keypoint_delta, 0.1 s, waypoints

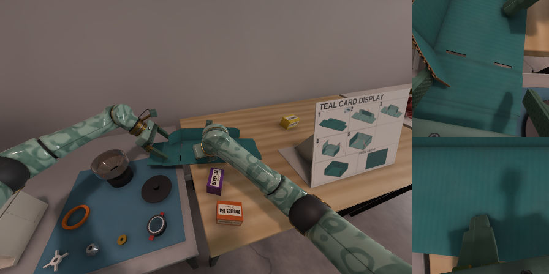R -4 458 382, -16 87 47, 95 0 32, 0. L -167 431 404, 65 76 1, 7 -5 -100, 110. Base. Head 9 43. Camera 475, 0 68 73, 100 0 0

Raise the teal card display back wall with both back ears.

R501510501504503498504503497 L523502493495494487504504487 B500500500 E496497
